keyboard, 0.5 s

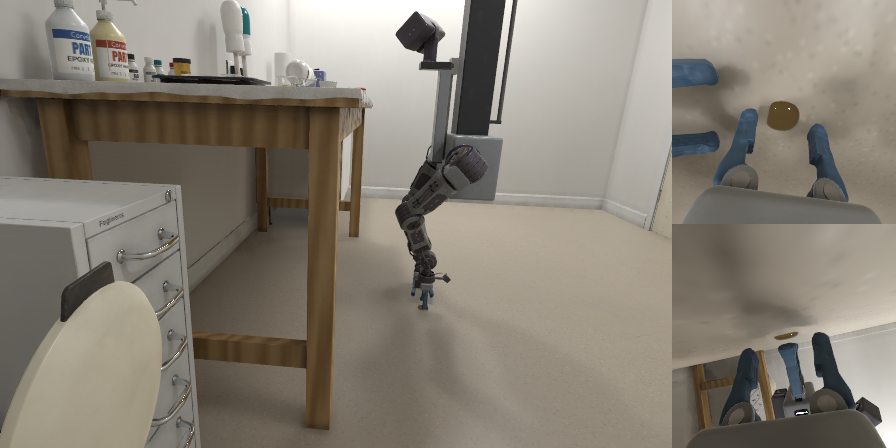R 384 737 1549, -10 57 -81, 99 0 -12, 60. L 375 736 1471, 0 100 0, -11 0 -99, 56. Base. Camera 765, 1 28 96, 100 -3 0

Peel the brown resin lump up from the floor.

L> a2 f14 q1
